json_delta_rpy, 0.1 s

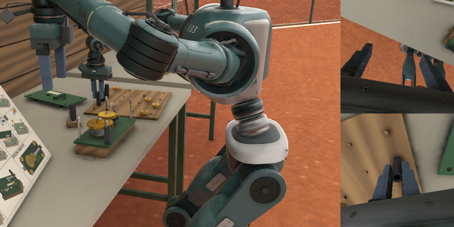R 489 -359 53, -1 -1 -100, 98 -19 -1, 17. L 417 322 317, 0 0 -100, 0 -100 0, 80. Base. Camera 118 1154 559, 5 -93 -35, -100 -6 2

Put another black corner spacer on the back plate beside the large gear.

{"right": {"position": {"x": -0.1, "y": 0.0, "z": 11.0}, "rotation": {"roll": 0.0, "pitch": -0.7, "yaw": 0.0}, "grip": 0.00}}
